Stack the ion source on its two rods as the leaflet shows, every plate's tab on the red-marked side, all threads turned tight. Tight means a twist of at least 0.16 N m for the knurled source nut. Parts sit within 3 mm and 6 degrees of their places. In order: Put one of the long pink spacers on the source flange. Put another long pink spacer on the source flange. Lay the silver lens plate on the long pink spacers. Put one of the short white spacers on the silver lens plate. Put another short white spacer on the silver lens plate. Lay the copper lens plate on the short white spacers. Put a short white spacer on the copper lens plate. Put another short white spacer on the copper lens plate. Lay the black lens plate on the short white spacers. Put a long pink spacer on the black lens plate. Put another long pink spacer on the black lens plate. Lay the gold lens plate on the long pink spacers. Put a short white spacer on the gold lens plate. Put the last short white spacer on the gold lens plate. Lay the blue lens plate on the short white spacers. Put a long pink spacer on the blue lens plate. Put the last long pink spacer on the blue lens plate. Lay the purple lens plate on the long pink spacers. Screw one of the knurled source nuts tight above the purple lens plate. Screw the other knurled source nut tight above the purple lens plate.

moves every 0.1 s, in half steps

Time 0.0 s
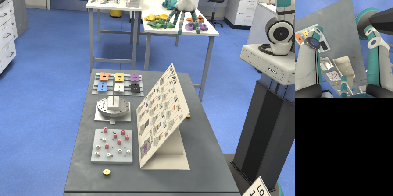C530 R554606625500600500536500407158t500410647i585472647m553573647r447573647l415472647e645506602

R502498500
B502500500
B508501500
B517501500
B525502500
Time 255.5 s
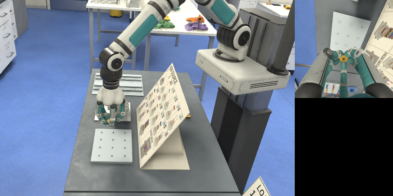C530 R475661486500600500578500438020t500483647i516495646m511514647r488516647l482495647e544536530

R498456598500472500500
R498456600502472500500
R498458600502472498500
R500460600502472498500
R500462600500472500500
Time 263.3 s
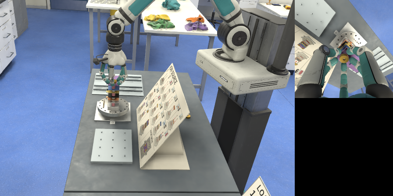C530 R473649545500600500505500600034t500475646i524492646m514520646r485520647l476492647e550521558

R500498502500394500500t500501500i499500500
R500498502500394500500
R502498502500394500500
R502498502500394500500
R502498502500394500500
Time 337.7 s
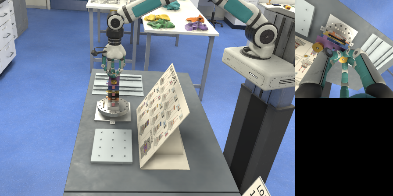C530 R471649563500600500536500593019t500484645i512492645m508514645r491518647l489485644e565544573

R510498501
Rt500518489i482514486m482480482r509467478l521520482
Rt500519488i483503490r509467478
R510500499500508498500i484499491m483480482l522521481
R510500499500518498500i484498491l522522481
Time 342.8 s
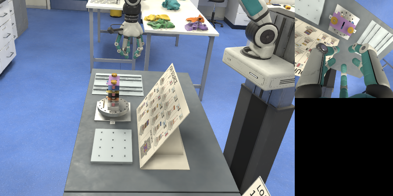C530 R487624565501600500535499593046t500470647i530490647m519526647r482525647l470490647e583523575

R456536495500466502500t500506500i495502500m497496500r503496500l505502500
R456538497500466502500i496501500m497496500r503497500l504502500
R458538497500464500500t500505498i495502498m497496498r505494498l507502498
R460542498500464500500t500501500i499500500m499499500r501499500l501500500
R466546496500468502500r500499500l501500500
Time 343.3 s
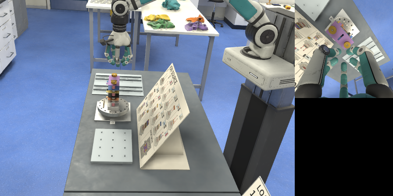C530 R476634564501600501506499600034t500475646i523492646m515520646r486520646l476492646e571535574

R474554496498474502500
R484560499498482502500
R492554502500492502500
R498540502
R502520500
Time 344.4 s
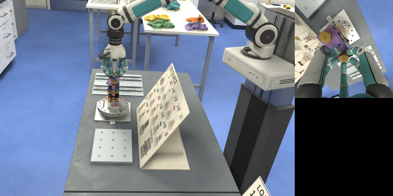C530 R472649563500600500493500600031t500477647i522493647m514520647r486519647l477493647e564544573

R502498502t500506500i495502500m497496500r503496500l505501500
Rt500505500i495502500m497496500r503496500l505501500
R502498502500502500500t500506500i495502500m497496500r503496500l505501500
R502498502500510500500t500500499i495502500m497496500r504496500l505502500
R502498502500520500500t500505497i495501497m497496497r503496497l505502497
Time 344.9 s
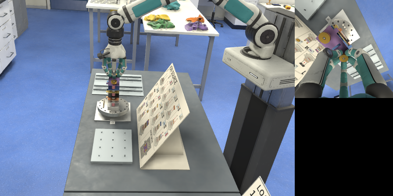C530 R472649563501600500498500600023t500480648i518494648m511516647r489515648l482494648e564545573

R502500502500524500500t500512493i485505491m491488491r509487491l515505491
R502500500500524500500t500519490i476508484m486481485r514480484l524507484
R502498500500524502500t500521488i474510482m484480483r515478483l527506482
R502496502500524502500r514478483l527504483
R502496502500524500500t500519489i476512482r512477483l526502483
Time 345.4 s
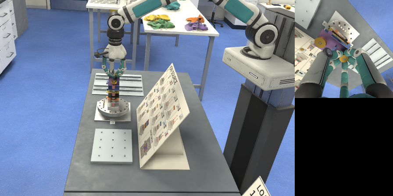C530 R472649563500600500520500598019t500483646i516492646m512513646r492515646l483498646e565544573

R502496502500524500500i476513482m483481484l526501483
R502496502500524500500i476514482m482482484r510476484l526500484
R502496502500524500500i477515482r509476484l527499483
R502496502500518500500i477517482m480483484r508475484l527498483
R502496502500512500500r507474484l525502484
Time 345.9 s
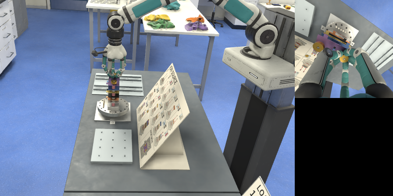C530 R472649563501600500538500593020t500483646i515491646m513512646r494517646l484494646e565544573

R502496504500510500500i478518482m479484484r506473483
R502498502500498500500
Ri478520482r504472483
hold
Rt501519489i479521482m478484484r504471483
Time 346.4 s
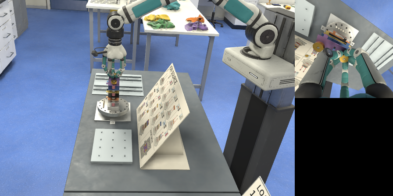C530 R472649563501600500537500593020t500483646i515492646m513513646r493517646l484494646e564545573

hold
Rt500511494i487511491m489490492r503482491l515502492
Rt500501499i498497499m499499499r501499499l502501499
Rt500500499i499494500m501501500r500501500l500501500
Ri499496500l500500499
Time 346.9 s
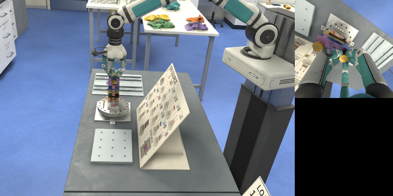C530 R472649563501600500537500593023t500480647i519496646m514513646r493518646l482494647e564545573

Rt500500499i499497500m500501500r499501500l500500499
R502498500i499497500m500501500
Rt500496500i502495500m502504500r497503500l497498500
Rt500492500i507495499m504509500r493505500l492497500
R504490502t500496500i504497499m501505500r496501500l496499500
R504476502t500496500i505500500m501505500r495502500l495499500
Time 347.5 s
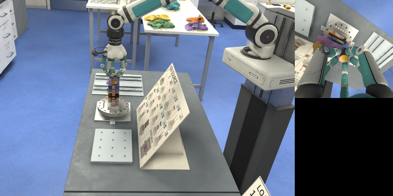C530 R472648563501600500538500593035t500474646i523490646m517520646r488521646l477492646e565544573

R504456502t500495500i506500500m502506500r495504500l494499500
R506434500t500492500i509500500m505508500r493507500l491498500
R510418501t500490500i511498500m506510500r492509500l489497500
R516412503t500491501i510498501m505508501r493508501l490497501
R524414503t500494501m503505501
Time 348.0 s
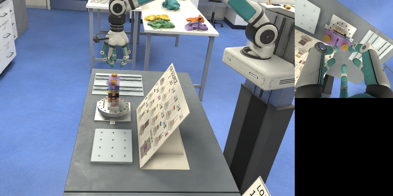C530 R474631563500600500538500593056t500464647i534489646m522530646r479529646l466489646e570536574

R534422506t500497500r498502500
R536438504
R534460504500500500500
R524478503
R512490503
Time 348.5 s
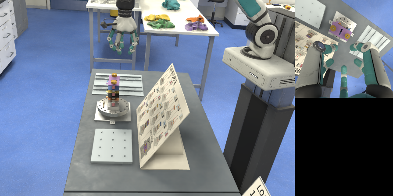C530 R482617564500600500538500593062t500461647i537488647m523532647r478531646l463488647e579527574

hold
hold
hold
hold
hold
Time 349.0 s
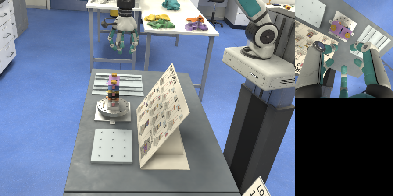C530 R482617564500600500538500593062t500461647i537488647m523532647r478531646l463488647e579526574

hold
hold
hold
hold
hold
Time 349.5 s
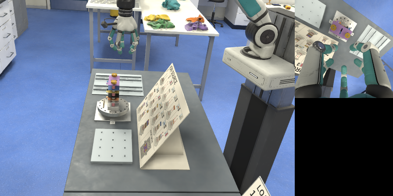C530 R482617564500600500538500593062t500461647i537488647m523532647r478531646l463488647e579526574

done
